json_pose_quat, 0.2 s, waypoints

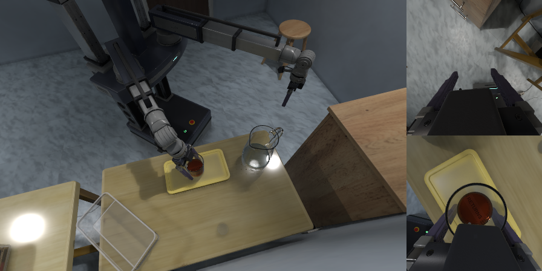R 581 -403 29, 33 6 -94, 17 -98 0, 80. L 793 170 15, 0 0 -100, 0 -100 0, 80. Camera 803 -603 795, -31 40 -86, 85 52 -6
{"right": {"position": [0.581, -0.403, 0.029], "rotation": [0.015, -0.981, -0.086, -0.171], "gripper": 0.080}, "left": {"position": [0.793, 0.170, 0.015], "rotation": [0.000, -1.000, 0.000, 0.001], "gripper": 0.080}}

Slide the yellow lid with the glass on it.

{"right": {"position": [0.580, -0.403, 0.022]}, "left": {"position": [0.793, 0.169, 0.008]}}
